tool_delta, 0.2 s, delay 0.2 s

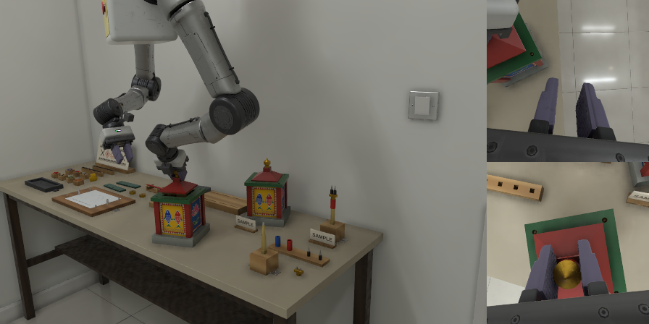R -229 386 1391, 18 80 57, 95 0 -30, 25. L -396 316 1358, 36 81 -46, -79 0 -61, 24. Base. Camera 610, -1 24 97, 100 3 0

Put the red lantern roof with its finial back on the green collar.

R492501510500500500475 L500500500 B500500500
